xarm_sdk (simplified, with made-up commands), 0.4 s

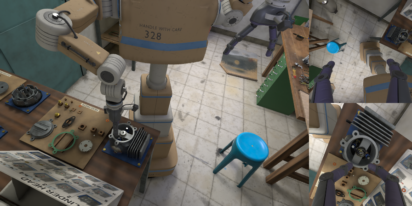R 385 -216 120, 0 0 -100, 100 1 0, 37, tips 0 -27 146, 0 27 146. L 345 220 485, 0 0 -100, 0 -100 0, 126, tips 0 75 146, 0 -74 147. Base. Camera 841 -165 790, -66 14 -74, 9 99 10
right.set_servo_cartesian([385.1, -216.2, 119.9, 179.8, -0.2, 90.7])
right.set_gripper_position(250)
right.move_thumb(0.0, -27.0, 145.6)
right.move_index(0.0, 26.6, 146.1)
left.set_servo_cartesian([344.9, 220.2, 485.2, -179.9, 0.1, 0.0])
left.set_gripper_position(850)
left.move_thumb(0.0, 74.5, 146.0)
left.move_index(0.0, -74.1, 146.5)
base.move(0.0, 0.0, 0.0)

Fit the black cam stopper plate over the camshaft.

right.set_servo_cartesian([382.9, -220.8, 131.4, 179.9, -0.2, 92.7])
right.set_gripper_position(332)
right.move_thumb(0.0, -33.5, 145.6)
right.move_index(0.0, 32.6, 146.1)
left.set_servo_cartesian([345.1, 220.7, 485.1, -179.9, 0.2, 0.0])
